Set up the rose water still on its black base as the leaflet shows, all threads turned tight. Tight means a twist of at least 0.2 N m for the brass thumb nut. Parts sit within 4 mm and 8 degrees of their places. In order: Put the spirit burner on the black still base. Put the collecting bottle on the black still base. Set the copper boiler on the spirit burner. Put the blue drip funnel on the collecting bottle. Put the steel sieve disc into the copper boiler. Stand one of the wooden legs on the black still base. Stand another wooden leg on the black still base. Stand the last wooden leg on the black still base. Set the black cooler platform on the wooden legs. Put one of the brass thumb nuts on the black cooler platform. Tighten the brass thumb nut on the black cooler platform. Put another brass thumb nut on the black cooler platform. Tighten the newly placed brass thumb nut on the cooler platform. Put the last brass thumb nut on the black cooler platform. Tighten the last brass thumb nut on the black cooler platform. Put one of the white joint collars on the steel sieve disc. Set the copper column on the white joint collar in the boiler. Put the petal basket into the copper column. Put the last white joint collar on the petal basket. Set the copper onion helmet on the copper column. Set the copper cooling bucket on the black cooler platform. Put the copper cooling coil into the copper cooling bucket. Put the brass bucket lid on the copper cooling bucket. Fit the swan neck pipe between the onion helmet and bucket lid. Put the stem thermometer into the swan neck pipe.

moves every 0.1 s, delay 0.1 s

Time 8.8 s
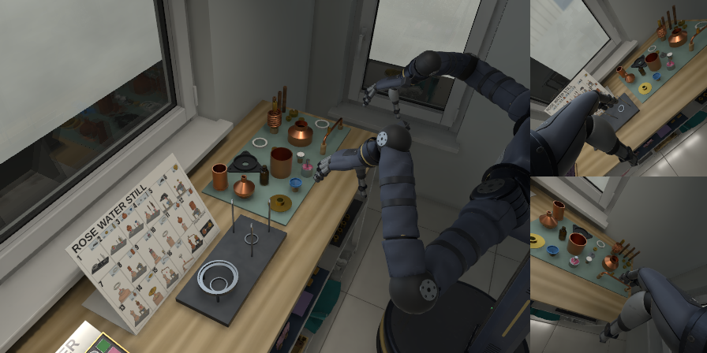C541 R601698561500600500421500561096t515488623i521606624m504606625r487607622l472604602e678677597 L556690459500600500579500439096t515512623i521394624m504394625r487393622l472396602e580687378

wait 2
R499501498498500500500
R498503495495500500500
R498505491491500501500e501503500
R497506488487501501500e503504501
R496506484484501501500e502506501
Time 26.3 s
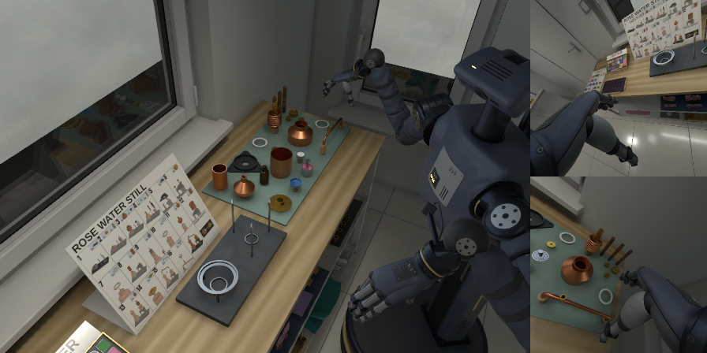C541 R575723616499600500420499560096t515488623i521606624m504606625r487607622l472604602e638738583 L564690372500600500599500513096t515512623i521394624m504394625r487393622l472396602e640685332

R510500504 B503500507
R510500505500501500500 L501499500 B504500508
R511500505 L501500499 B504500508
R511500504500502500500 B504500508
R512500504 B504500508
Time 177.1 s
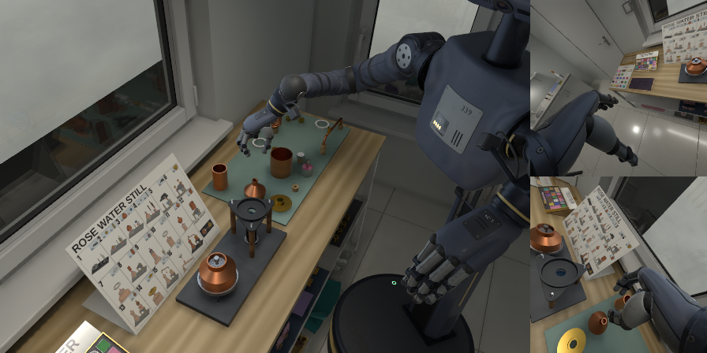C541 R499704516499600494402498482032t515525623i523572625m506572624r490540566l479540559e580677578 L573637353500600501594500534096t515512623i521394624m504394625r487393622l472396602e653635329

R508514548t500507499i500496500m500496500r500500499l500500499
R508518547501500500500t499492501i500503500m500503501r500500501l500500501
R508521546501499500500i500502500
R509523545t500494501
R510524544501500500500
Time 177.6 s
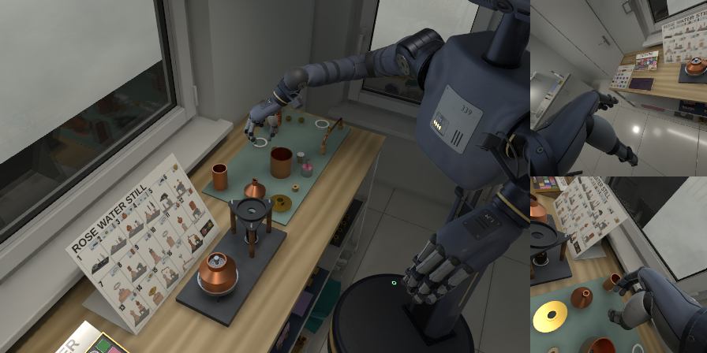C541 R504714541500600496402499481034t515522624i523572625m506572625r490540566l478539560e598670587 L573637353500600501594500534096t515512623i521394624m504394625r487393622l472396602e653635329

R510525543502500500500
R510527542
R510528542502499500500
R510529541
R510529540
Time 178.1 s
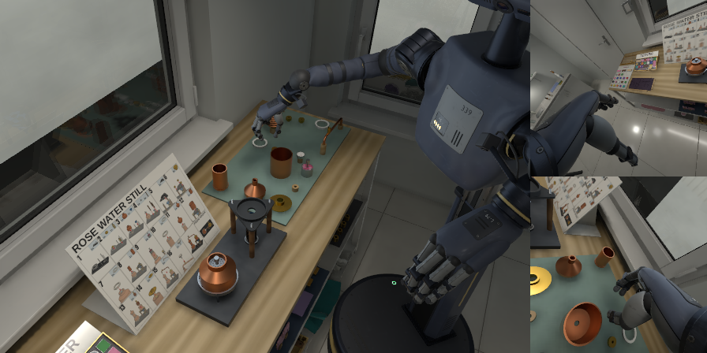C541 R510729565500600498402499480035t515522624i523572625m506572625r490540566l478539560e610669588 L573637353500600500594500534096t515512623i521394624m504394625r487393622l472396602e653635329

R510531540501500500500
R510531537502500500500
R510531533
R507529527501499500500
R504523517
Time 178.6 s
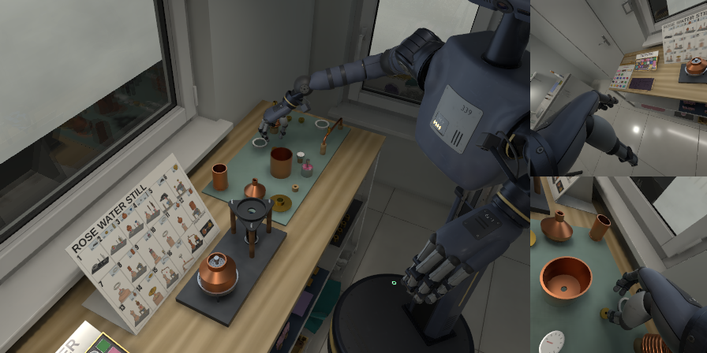C541 R515745583500600500402500480035t515522624i523572625m506572625r490540566l478539560e612669588 L573637353500600500594500534096t515512623i521394624m504394625r487393622l472396602e653635329

R502515508501500500500
R501507503
hold
hold
hold
R500506499
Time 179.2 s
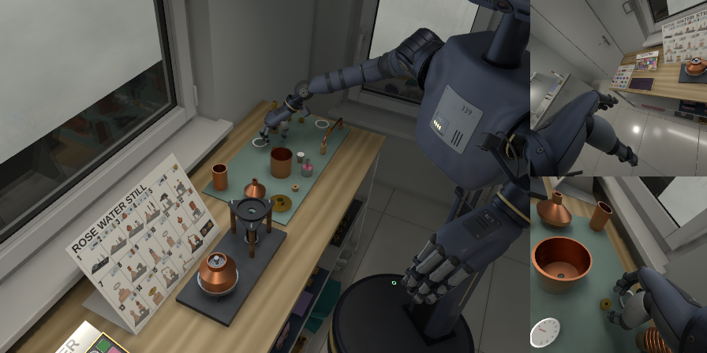C541 R515750586500600501402500479035t515522624i523572625m506572625r490540566l478539560e611671587 L573637353500600500594500534096t515512623i521394624m504394625r487393622l472396602e653635329

R500513499
R499518499
R499519500
R500516500
R501511500
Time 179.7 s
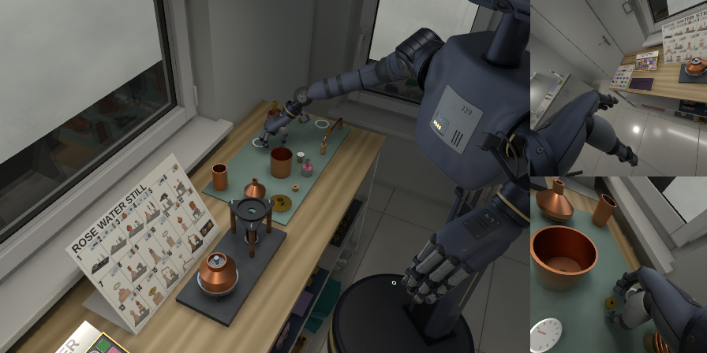C541 R515758586500600500402500479035t515522624i523572625m506572625r490540566l478539560e609676584 L573637353500600500594500534096t515512623i521394624m504394625r487393622l472396602e653635329

R500505500
hold
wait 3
R501500500
hold
hold
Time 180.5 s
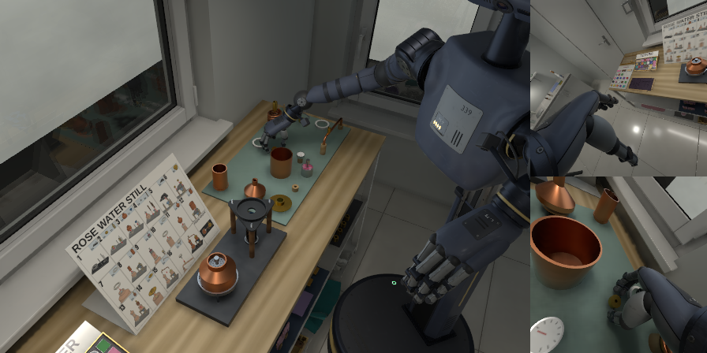C541 R515760586500600501402500479035t515522624i523572625m506572625r490540566l478539560e608677583 L573637353500600500594500534096t515512623i521394624m504394625r487393622l472396602e653635329

hold
Rt500506500i500495500m500495500
hold
Rt500506500i500495500m500495500
Rt500505500i500495500m500495500
Rt500504500i500495500m500495500
Rt500499500i500495500m500495500
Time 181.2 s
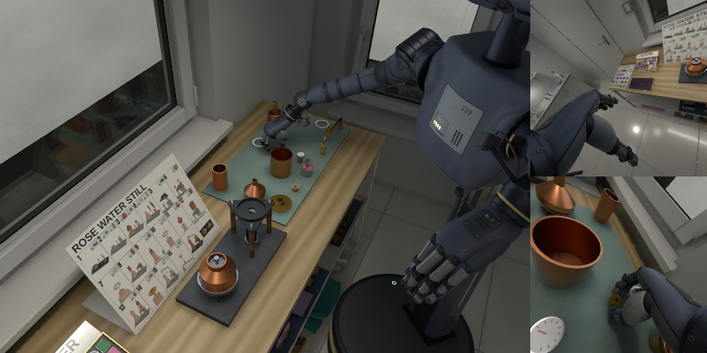C541 R515760586500600501402500479021t515528625i523565626m506565625r490540566l478539560e608677583 L573637353500600500594500534096t515512623i521394624m504394625r487393622l472396602e653635329

Rt500502499i500499499m500499499
Rt501508498i500498499m500498499r500500499l501500499
Rt501514496i499497498m500497498r500500497l501500497
Ri499495499m500495498
R500495500500499500500t501511497i499494499r500500497l501500497
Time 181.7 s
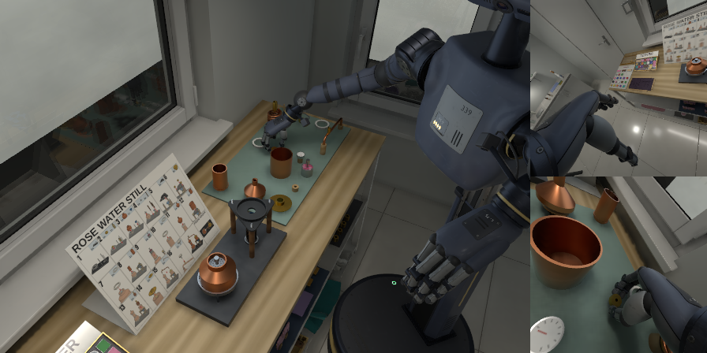C541 R515760586500600501402500479019t515530624i524564625m506564625r490540564l479539558e608677583 L573637353500600500594500534096t515512623i521394624m504394625r487393622l472396602e653635329

R500487500500498500500m500494498r500500497
R498476496500496500500i499494498r500500497l501500498
R495466489499492500500r500500497l500500498
R490462479500488500500
R486465469500486500500r500501497l500500498
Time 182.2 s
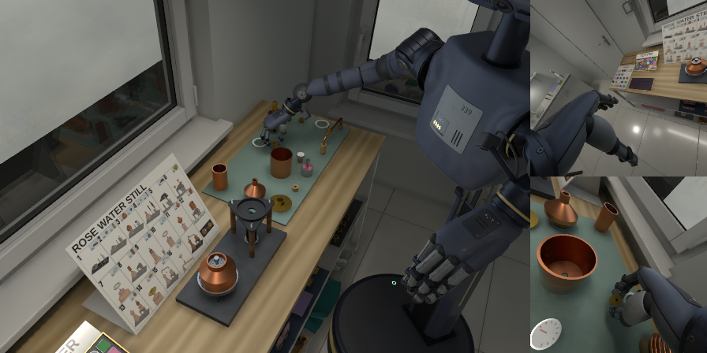C541 R514748583500600500405500470018t515530624i524563625m506564625r490540560l479539554e609669588 L573637353500600500594500534096t515512623i521394624m504394625r487393622l472396602e653635329

R483471463500485500500
R481477459499483500500e475489505
R481481458499482499500r499501499l500501499
R482482458500483499500
R483484458500483500500
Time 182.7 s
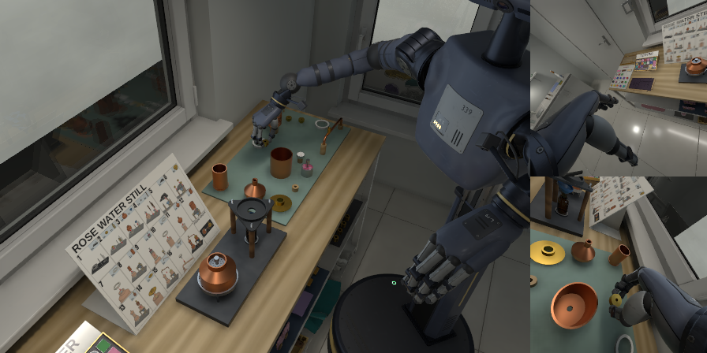C541 R504734561500600500418500442018t515530624i524563625m506564625r490541557l479540552e595664590 L573637353500600500594500534096t515512623i521394624m504394625r487393622l472396602e654635329

R484485458499483501500r500501499l500501499
R485485459499483500500
R485485459500482500500
R485486457500482500500
R486487456499483500500
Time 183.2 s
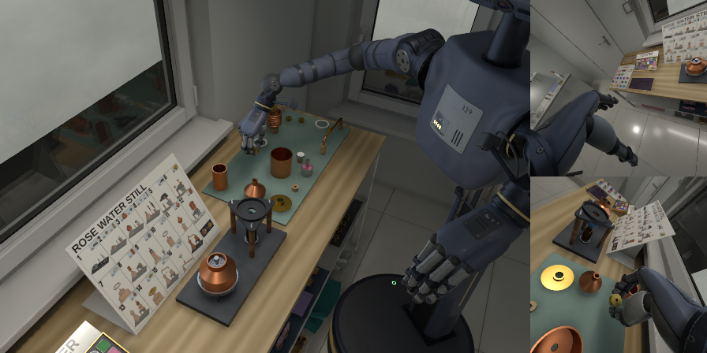C541 R495726538500600501442501418018t515530624i524563625m506564625r490542556l478541551e578666584 L573637353500600500594500534096t515512623i521394624m504394625r487393622l472396602e654635329

R487488455499483500500
R487488453499483500500
R487489451499484500500
R488490450500484501500
R489492450500485501500
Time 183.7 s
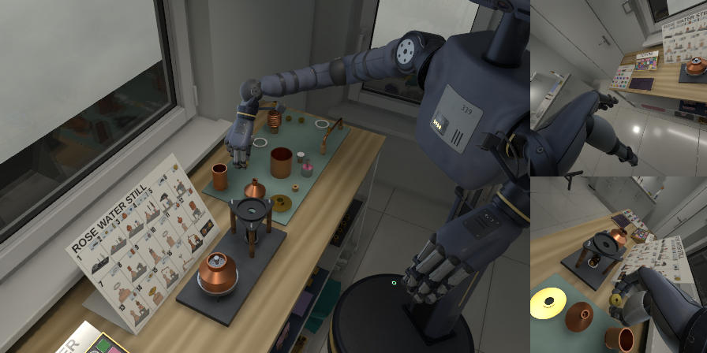C541 R488720512501600500471500404018t515530624i524563625m506564625r490542556l478541551e561674568 L573637353500600500594500534096t515512623i521394624m504394625r487393622l472396602e654635329

R490493450499487500500
R491494452500488500500
R492495455500490500500
R494496462500493500500
R496498473500495500500
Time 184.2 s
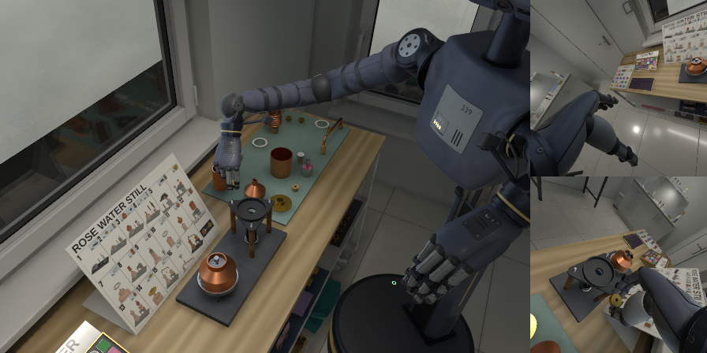C541 R483717486501600500494500400018t515530624i524563625m506564625r490542556l478541551e547676549 L573637353500600500594500534096t515512623i521394624m504394625r487393622l472396602e654635329

R497499485
hold
R500500500499500501500
hold
hold
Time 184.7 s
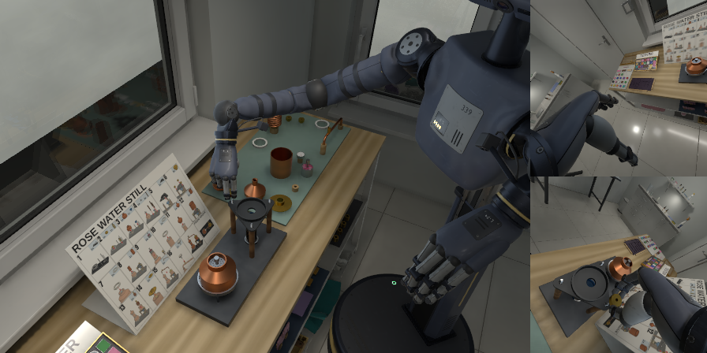C541 R482717480500600500498500400018t515530624i524563625m506564625r490542556l478541551e545676546 L573637353500600500594500534096t515512623i521394624m504394625r487393622l472396602e654635329

R500501500
R500503500
R501505501
R501505501
R500505501
